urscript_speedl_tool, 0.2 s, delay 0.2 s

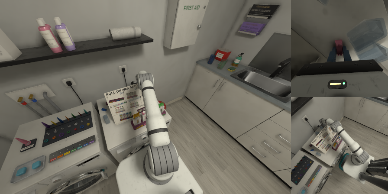R -56 771 809, 1 100 1, 12 -1 99, 21. Base. Camera 787, 0 71 70, 100 0 0

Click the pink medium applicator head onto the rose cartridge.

speedl(in_tool([0.001, -0.037, -0.202, 0.06, 0.00, -0.20]), a=5)
rq_move(254)
set_base([0.000, 0.000, 0.00])
